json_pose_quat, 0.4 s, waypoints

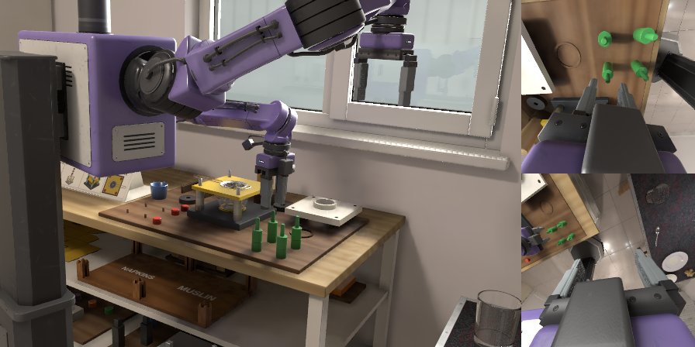R 450 -401 419, 0 0 -100, 0 -100 0, 94. L 475 -94 123, -1 1 -100, -100 0 1, 40. Base. Camera -449 -992 515, 68 69 -24, 72 -69 4
{"right": {"position": [0.450, -0.401, 0.419], "rotation": [0.001, 1.000, -0.001, 0.001], "gripper": 0.094}, "left": {"position": [0.475, -0.094, 0.123], "rotation": [0.001, -0.707, 0.707, 0.007], "gripper": 0.040}, "base": [0.000, 0.000, 0.000]}

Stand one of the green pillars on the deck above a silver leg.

{"right": {"position": [0.450, -0.400, 0.419]}, "left": {"position": [0.475, -0.098, 0.057], "rotation": [0.000, -0.706, 0.708, 0.002]}}
